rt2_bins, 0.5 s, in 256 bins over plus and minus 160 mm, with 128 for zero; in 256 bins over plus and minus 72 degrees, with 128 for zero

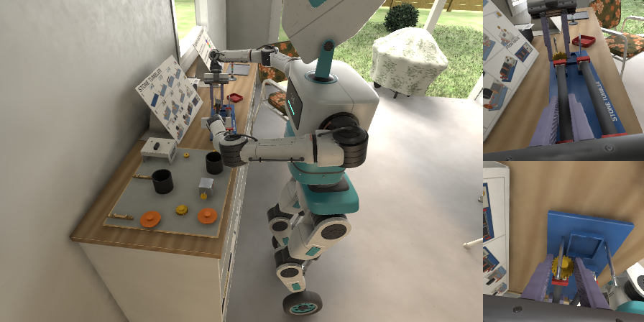R 408 -521 47, 0 57 -82, -100 -1 0, 39. L 407 -345 53, 1 -86 -50, -100 -1 0, 19. Base. Camera 372 787 750, -6 -77 -64, -100 6 2

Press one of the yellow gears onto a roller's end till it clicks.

0 128 140 128 128 128 128 198 128 128 128 128 128 128 254 128 128 128
